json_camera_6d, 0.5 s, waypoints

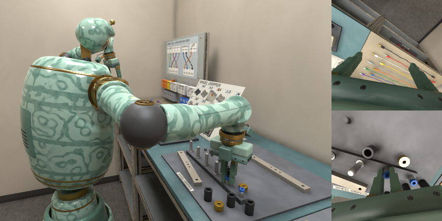R 187 205 628, 0 97 24, 77 15 -62, 14. L -305 -191 1260, 16 92 36, -65 -18 74, 110. Base. Camera 388, 0 -97 -24
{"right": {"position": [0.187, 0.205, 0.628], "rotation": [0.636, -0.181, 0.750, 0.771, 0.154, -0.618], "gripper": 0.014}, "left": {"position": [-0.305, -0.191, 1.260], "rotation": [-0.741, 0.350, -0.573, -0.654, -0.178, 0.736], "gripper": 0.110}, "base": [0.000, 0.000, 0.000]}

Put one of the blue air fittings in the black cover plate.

{"right": {"position": [0.186, 0.166, 0.623], "rotation": [0.636, -0.181, 0.750, 0.771, 0.154, -0.617], "gripper": 0.000}, "left": {"position": [-0.305, -0.191, 1.260], "rotation": [-0.741, 0.350, -0.573, -0.653, -0.178, 0.736], "gripper": 0.110}, "base": [0.000, 0.000, 0.000]}
